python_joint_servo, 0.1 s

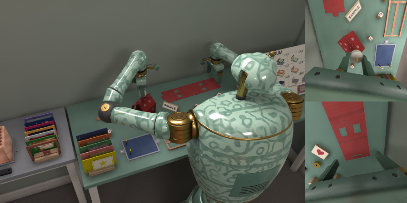R joints 83 17 -63 56 100 -122 -24, 645 -192 58, 2 -9 -100, 99 15 0, 110. L joints 83 57 -55 108 144 -140 4, 477 299 185, -2 -8 -100, -99 14 1, 35. Torso joints 254. Base. Camera -565 529 1172, 69 -19 -70, -25 -97 2
right.servo_j([1.444, 0.293, -1.106, 0.970, 1.748, -2.124, -0.422])
right.gripper.move(0.110)
left.servo_j([1.457, 1.002, -0.967, 1.878, 2.518, -2.437, 0.067])
left.gripper.move(0.035)
torso.move(0.254)
base.move(0.000, 0.000, 0.000)

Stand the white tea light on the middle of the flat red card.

right.servo_j([1.429, 0.317, -1.061, 0.960, 1.779, -2.090, -0.479])
left.servo_j([1.521, 0.850, -1.034, 1.792, 2.463, -2.415, 0.176])
left.gripper.move(0.034)
